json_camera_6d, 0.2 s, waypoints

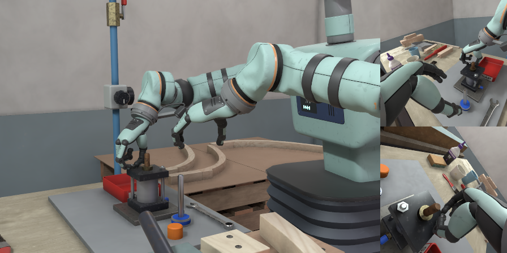R -129 96 939, 1 99 16, -67 12 -74, 4, tips 15 27 90, 15 49 91, 6 37 58. L 19 27 792, -6 72 69, 99 -2 11, 60, tips 12 -3 105, 20 -75 105, 6 -76 105. Base. Camera 346, 0 -99 -15
{"right": {"position": [-0.129, 0.096, 0.939], "rotation": [0.746, 0.100, -0.659, -0.666, 0.124, -0.735], "gripper": 0.004, "thumb": [0.015, 0.027, 0.090], "index": [0.015, 0.049, 0.091], "middle": [0.006, 0.037, 0.058]}, "left": {"position": [0.019, 0.027, 0.792], "rotation": [-0.092, -0.689, 0.719, 0.994, -0.017, 0.111], "gripper": 0.060, "thumb": [0.012, -0.003, 0.105], "index": [0.020, -0.075, 0.105], "middle": [0.006, -0.076, 0.105]}, "base": [0.000, 0.000, 0.000]}

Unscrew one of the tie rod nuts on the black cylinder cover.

{"right": {"position": [-0.129, 0.096, 0.939], "rotation": [0.925, 0.052, -0.376, -0.379, 0.143, -0.914], "gripper": 0.000, "thumb": [0.015, 0.035, 0.087], "index": [0.017, 0.039, 0.087], "middle": [0.006, 0.037, 0.056]}, "left": {"position": [0.019, 0.027, 0.791], "rotation": [-0.092, -0.689, 0.719, 0.994, -0.017, 0.111], "gripper": 0.060, "thumb": [0.012, -0.002, 0.105], "index": [0.020, -0.075, 0.105], "middle": [0.006, -0.076, 0.105]}, "base": [0.000, 0.000, 0.000]}
